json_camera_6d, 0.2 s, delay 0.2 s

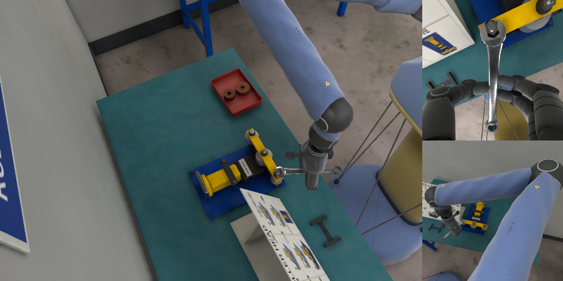R 316 104 1156, 8 46 89, 4 -89 45, 12, tips 0 -17 157, 15 18 161, -15 18 161. Base. Camera 1182, -8 -51 -86
{"arm": {"position": [0.316, 0.104, 1.156], "rotation": [-0.996, -0.001, 0.093, 0.043, -0.890, 0.453], "gripper": 0.012, "thumb": [0.000, -0.017, 0.157], "index": [0.015, 0.018, 0.161], "middle": [-0.015, 0.018, 0.161]}, "base": [0.000, 0.000, 0.000]}

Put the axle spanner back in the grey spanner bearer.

{"arm": {"position": [0.334, 0.095, 1.151], "rotation": [-0.995, -0.003, 0.096, 0.046, -0.889, 0.455], "gripper": 0.000, "thumb": [0.000, -0.009, 0.153], "index": [0.015, 0.010, 0.157], "middle": [-0.015, 0.009, 0.157]}, "base": [0.000, 0.000, 0.001]}
